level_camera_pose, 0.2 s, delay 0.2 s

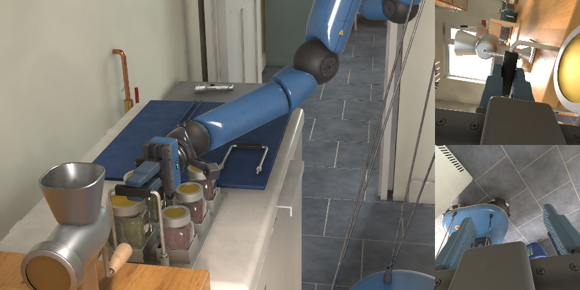R 320 592 2131, 0 100 0, 62 0 79, 94. L -164 516 1024, -39 0 -92, 0 100 0, 17. Base. Camera 677, -2 40 92, 100 5 0
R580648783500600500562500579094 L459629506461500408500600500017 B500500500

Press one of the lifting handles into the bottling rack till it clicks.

L459630506461500408500600500007
